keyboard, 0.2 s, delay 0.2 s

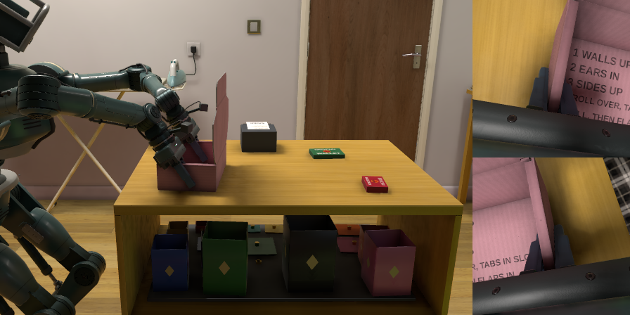R -121 456 1265, 54 84 -6, -10 -1 -100, 10. L -101 458 1504, 53 85 -4, -9 1 -100, 9. Base. Camera 483, 0 29 96, 100 0 0

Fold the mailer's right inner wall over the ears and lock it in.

R> x2 L> x2
